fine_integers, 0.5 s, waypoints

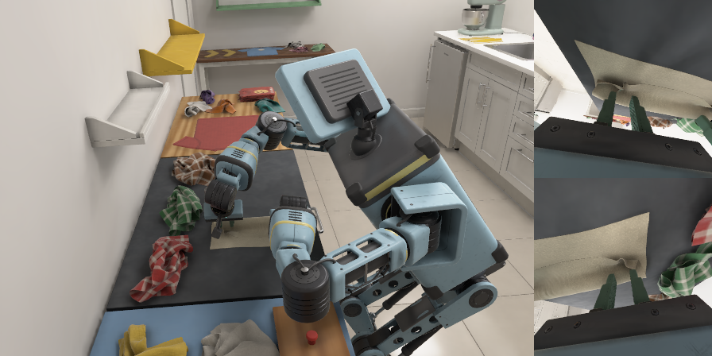R 561 -66 847, 1 -57 -82, 100 0 2, 25. L 370 -40 845, 1 -71 -70, 100 1 0, 25. Base. Camera 476 1083 1600, -4 -88 -46, -100 7 -4
56062,-6586,84727,18707,18631,-5740,2485,36981,-4008,84465,17489,17601,-7246,2487,0,0,0

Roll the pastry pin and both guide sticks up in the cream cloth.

56032,-6226,86676,19298,19254,-4961,2785,36977,-4003,84470,17511,17612,-7236,2487,0,5,1
